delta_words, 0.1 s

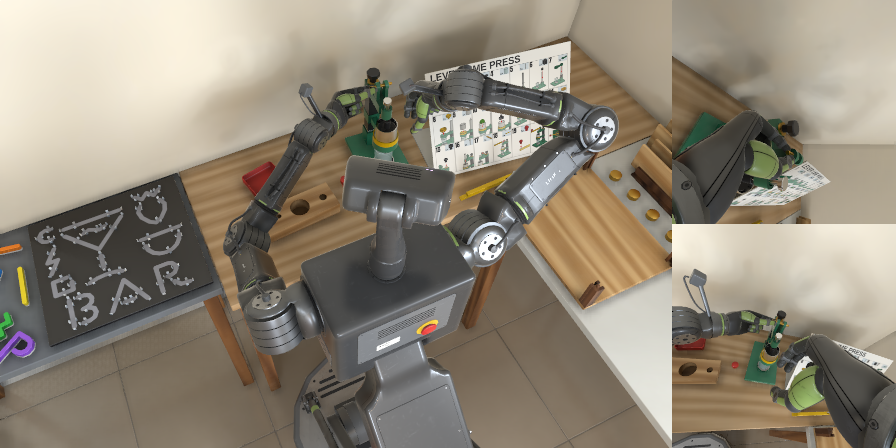R 146 948 910, -26 97 -1, -7 -1 100, 30, tips 15 24 124, 24 70 125, 7 69 125, -10 41 66, -22 39 60. L 60 1029 1097, 92 -11 39, 29 -49 -82, 0, tips 15 -37 124, 16 -56 126, 7 -45 63, -10 -43 57, -22 -42 52. Base. Camera 1309, -2 83 56, 100 3 0

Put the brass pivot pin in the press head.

R right 0 close 1t500499500i500500500m500500500r500500500l500500500 L right 0 open 3t500504500i499496500m500500500r500500500l500500500 B500500500
